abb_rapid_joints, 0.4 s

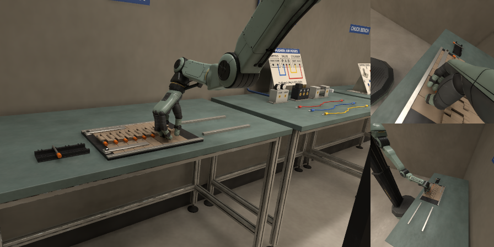R joints 25 32 59 26 -102 -94, 578 -158 39, -19 -13 -97, 25 95 -17, 19, tips 19 37 149, 30 75 150, 9 75 150, -13 48 80. Torso joints 779. Camera -80 638 403, 57 -76 -30, -79 -62 7
MoveAbsJ [25.5,31.5,58.8,25.9,-102.1,-94.2], vmax, fine, tool0;
g_MoveTo 19.2;
Set_thumb [19.2,36.9,148.5];
Set_index [30.4,75.1,150.0];
Set_middle [8.5,75.4,149.9];
Set_ring [-13.3,48.0,79.8];
Set_torso [778.9];

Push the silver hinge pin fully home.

MoveAbsJ [25.1,36.4,50.3,25.7,-98.3,-95.5], vmax, fine, tool0;
g_MoveTo 19.5;
Set_thumb [19.2,36.7,148.5];
Set_index [30.3,75.0,150.1];
Set_middle [8.4,75.3,149.9];
Set_ring [-13.3,48.6,79.5];
